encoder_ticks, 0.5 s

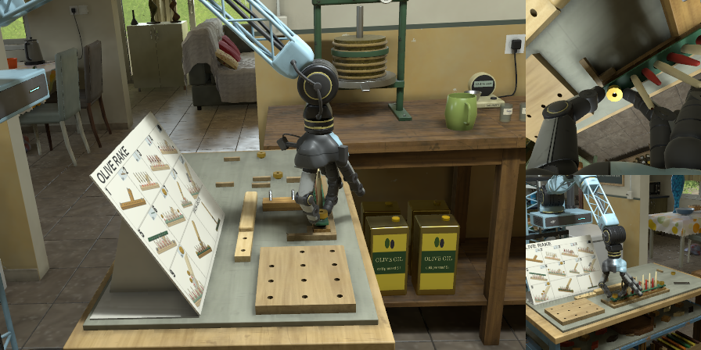R joints 11 63 6 71 -7 46 -58, 879 -108 73, 0 0 -100, 58 82 1, 27, tips 0 -26 175, 30 123 158, 0 24 178, -30 118 162. Torso joints 675. Base. Camera 835 -1228 565, -6 94 -34, 100 5 -5
2170,2768,2111,2858,1973,2566,1385,27,0,-26,175,30,123,158,0,24,178,-30,118,162,675,0,0,2048

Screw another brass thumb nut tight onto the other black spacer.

2097,2771,1984,2855,2129,2565,1813,6,0,-19,174,30,109,169,0,13,174,-30,110,169,676,0,0,2048
